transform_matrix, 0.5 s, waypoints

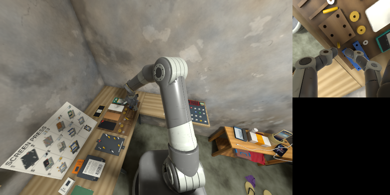R 576 256 85, 8 6 -99, 80 59 10, 15, tips 0 -21 176, 30 123 159, 0 18 178, -30 125 157. Base. Camera 19 153 831, 67 -3 -74, -5 -100 0
matrix: -0.588 0.805 0.080 0.576 0.809 0.585 0.060 0.256 0.001 0.100 -0.995 0.085; gripper: 0.015; thumb: 0.000 -0.021 0.176; index: 0.030 0.123 0.159; middle: 0.000 0.018 0.178; ring: -0.030 0.125 0.157
base: 0.000 0.000 0.000

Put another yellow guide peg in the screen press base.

matrix: -0.588 0.805 0.082 0.574 0.809 0.585 0.060 0.254 0.000 0.101 -0.995 0.062; index: 0.030 0.125 0.156; middle: 0.000 0.019 0.178; ring: -0.030 0.124 0.157
